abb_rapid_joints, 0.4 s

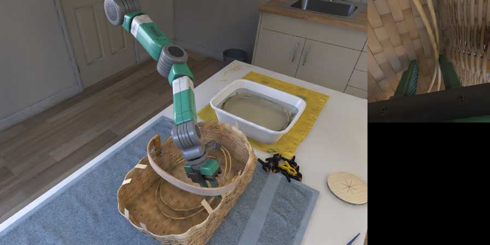R joints 6 70 85 43 133 61 -148, 682 -306 51, 49 0 -87, 87 0 49, 35. Torso joints 212. Base. Camera 935 -797 778, -47 62 -62, 79 61 0
MoveAbsJ [6.2,69.7,84.6,42.6,132.8,61.3,-148.3], vmax, fine, tool0;
g_MoveTo 34.8;
Set_torso [211.6];
Set_base [0.0,0.0,0.0];

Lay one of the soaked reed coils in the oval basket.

MoveAbsJ [4.0,70.8,84.7,47.4,133.0,64.2,-149.6], vmax, fine, tool0;
g_MoveTo 38.8;
